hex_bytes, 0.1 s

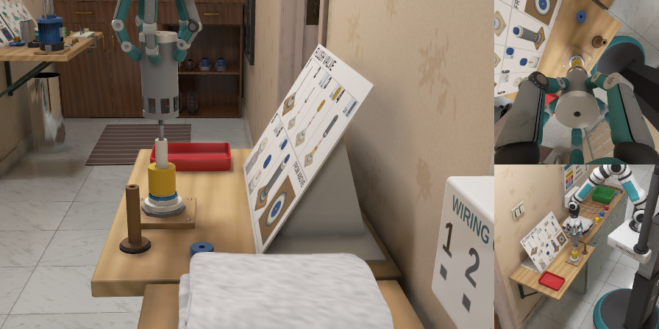R -135 134 920, 0 100 0, -93 0 36, 52, tips 0 -33 146, 32 -10 146, 20 28 146, -20 28 146, -32 -10 146. Camera 1157, 1 33 94, 100 -2 0

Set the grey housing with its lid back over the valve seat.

7F97FC8F68048057F1C44800800800800800800800800800800800800800800800
